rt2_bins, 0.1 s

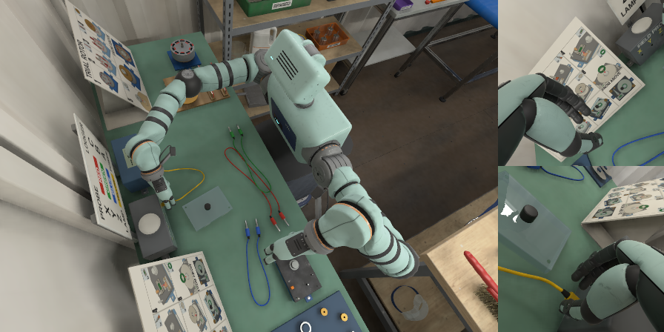R 609 83 62, 1 -1 -100, 0 100 -1, 24, tips 12 21 105, 18 58 105, 3 57 105. L 407 385 290, 0 0 -100, -100 0 0, 23, tips 13 -21 105, 18 -57 105, 4 -57 105. Base. Camera 551 390 859, -27 -35 -90, -90 43 10

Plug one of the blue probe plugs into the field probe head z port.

0 119 118 137 128 128 128 178 128 128 128 128 128 128 128 128 128 128 128 128 128 128 128 181 128 128 128 128 128 128 128 128 128 128 128 128
